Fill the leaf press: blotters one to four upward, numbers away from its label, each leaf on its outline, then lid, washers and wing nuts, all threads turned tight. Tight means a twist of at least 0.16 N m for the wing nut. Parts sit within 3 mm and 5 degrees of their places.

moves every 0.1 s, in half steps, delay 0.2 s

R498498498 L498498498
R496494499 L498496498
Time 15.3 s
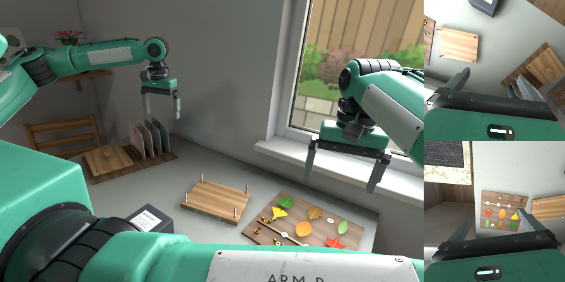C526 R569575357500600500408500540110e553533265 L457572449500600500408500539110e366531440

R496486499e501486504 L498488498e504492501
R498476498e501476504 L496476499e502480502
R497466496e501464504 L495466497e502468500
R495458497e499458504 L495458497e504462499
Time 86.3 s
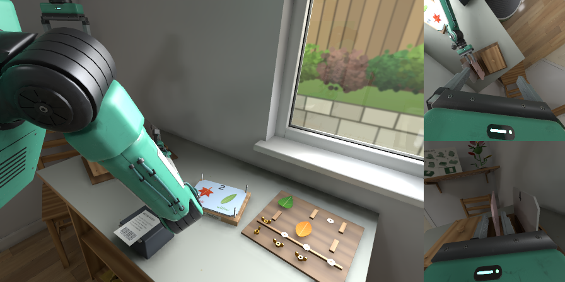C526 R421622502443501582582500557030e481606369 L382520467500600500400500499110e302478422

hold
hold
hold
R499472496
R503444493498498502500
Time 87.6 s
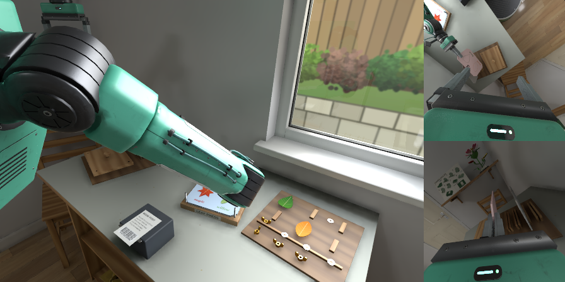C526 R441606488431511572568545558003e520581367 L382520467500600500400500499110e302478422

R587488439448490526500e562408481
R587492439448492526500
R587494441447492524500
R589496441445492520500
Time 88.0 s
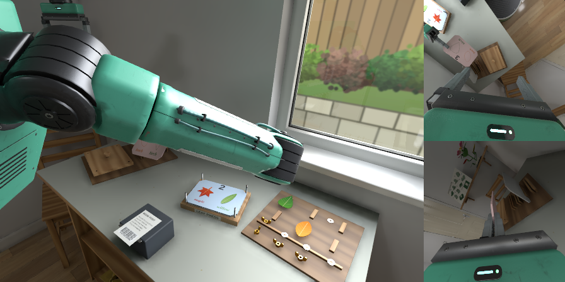C526 R460604475422520559550578539003e536561362 L382520467500600500400500499110e302478422

R588498439444494518500
R588500439448496516500
R589504441463496511500
R589508443481498506500
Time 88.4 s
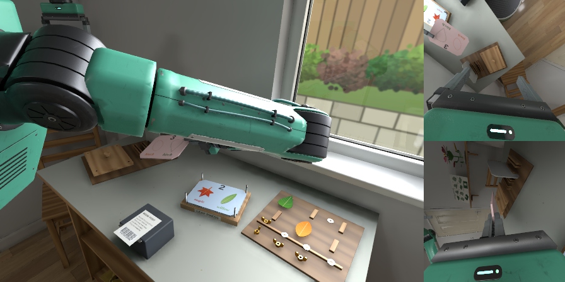C526 R480603462416528546534594505003e544545356 L382520467500600500400500499110e302478422

R587512443
R588514445
R586520446
R584528446
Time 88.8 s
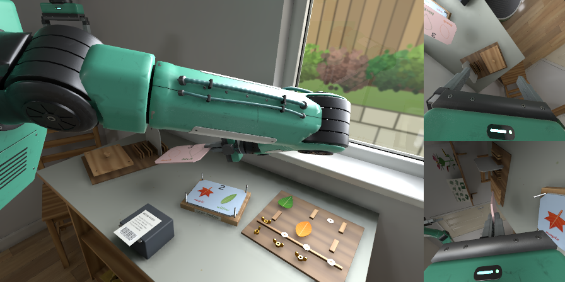C526 R500605450413531539528595487003e547538349 L382520467500600500400500499110e302478422

R580540449
R573544454
R556542463
R538534475
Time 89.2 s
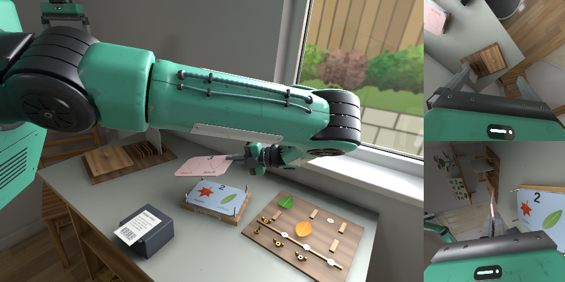C526 R519612438413531539528595488003e548537345 L382520467500600500400500499110e302479422

R518518487
hold
hold
hold
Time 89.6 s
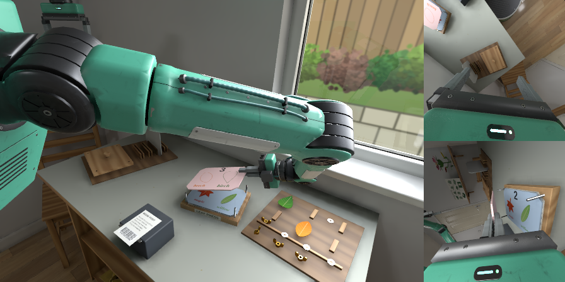C526 R529619432413531539528595488003e547541346 L382520467500600500400500499110e302479422

hold
R497518496
R495538497e487530521
R496540499
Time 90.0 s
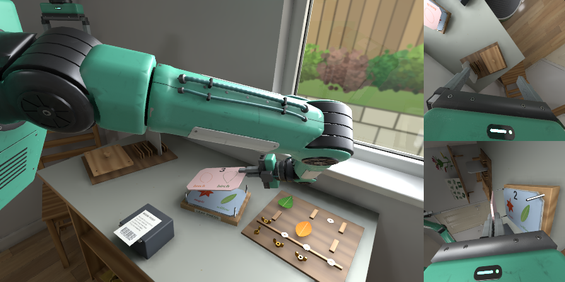C526 R529619432413531539529595488003e547541346 L382520467500600500400500499110e302479422

R498530500
R498524498
R497518496
R497510496500500498500
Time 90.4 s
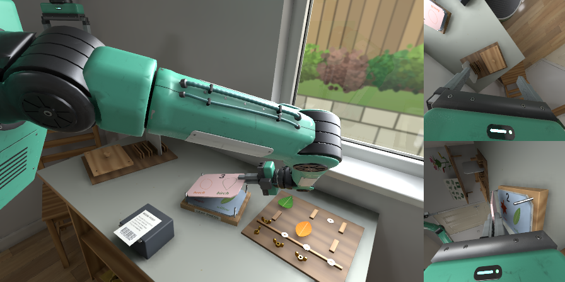C526 R529627432413531539528595488003e545547350 L382520467500600500400500499110e302478422

R498502498500500498525
R498496498
hold
hold
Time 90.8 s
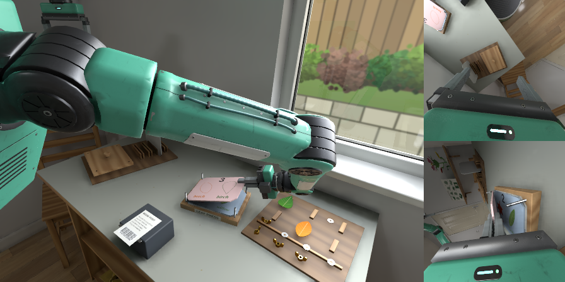C526 R529631432414532539529595488007e544549350 L382520467500600500400500499110e302478422

R498498498500500498500
R498506498494500489500
R498516498490500477500
R497520496486500470500
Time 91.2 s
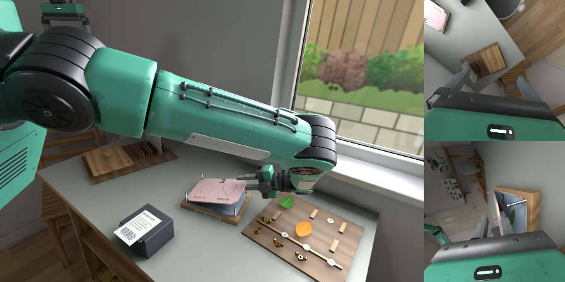C526 R528631432414533539531594487028e544549350 L382520467500600500400500499110e302478422

R497522496486500466500
R500520498486500466500
R501520496486500470500
R509514494492500479500
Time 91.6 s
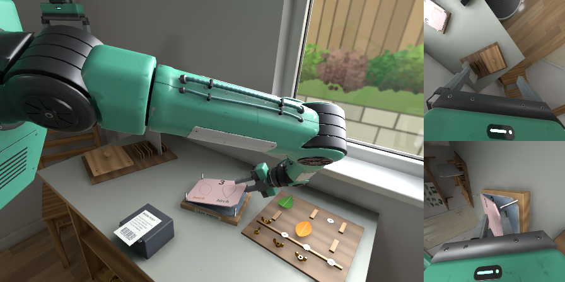C526 R528636432424556534551583477028e546543349 L382520467500600500400500499110e302478422

R517508491496500489500
R520504488
R522502486500500498500
R521498484499500496500
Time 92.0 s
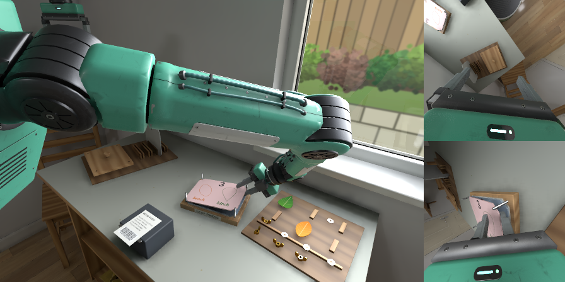C526 R531639431432567531561574473028e547539348 L382520467500600500400500499110e302478422

R520490478496500491500
R512484465487500474500
R506476452480500455500
R500470445476500447500
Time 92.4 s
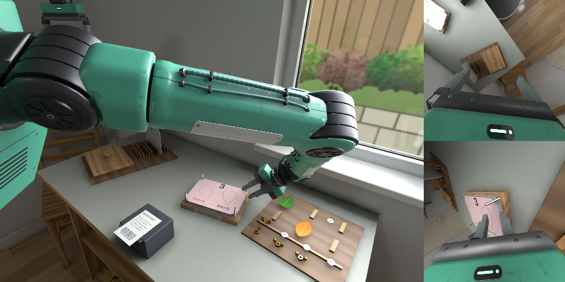C526 R536639427437572528566569470028e548537347 L382520467500600500400500499110e302478422

R500468445478500445500
R503470451479500451500
R505476460482500459500
R504486475489500474500
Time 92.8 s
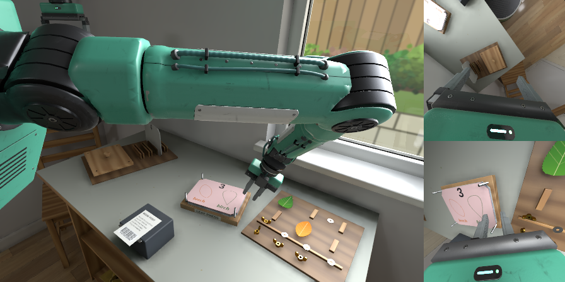C526 R536632416469594514586534461028e551521338 L382520466500600500400500499110e302478422

R502492489
hold
hold
hold
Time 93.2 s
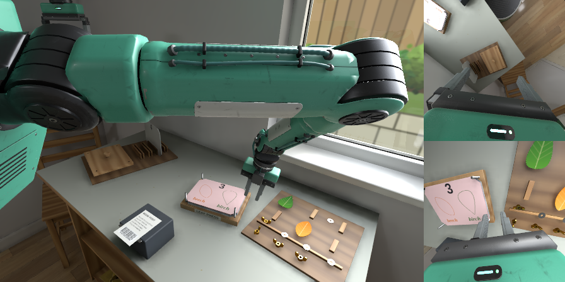C526 R537630412484598508590518459028e551517335 L382520467500600500400500499110e302478422

R524496487495512493508
R553494476489526486521
R577492466489534482500
R592494459491538481530
R596498456494528487500
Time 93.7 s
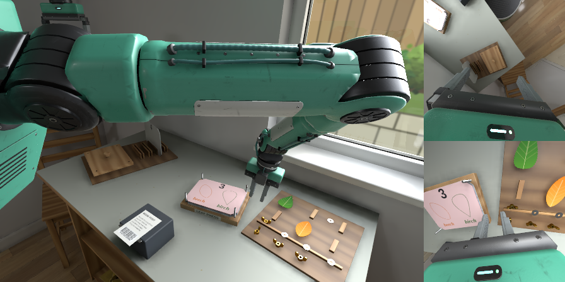C526 R543630410489599505586512450028e551516334 L382520467500600500400500499110e302478422

R594504456497512492500
R590520459
R581534465
R560538473500500498500
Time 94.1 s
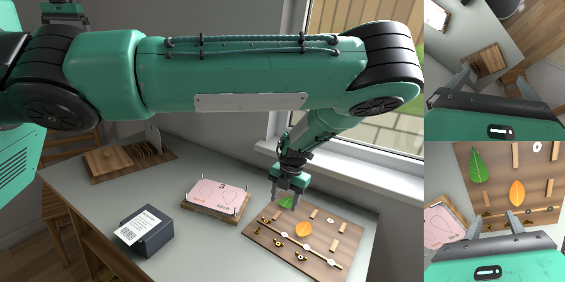C526 R564630400500600501575501434058e551512332 L382520467500600500400500499110e302478422

R539532481
R519518491
hold
hold
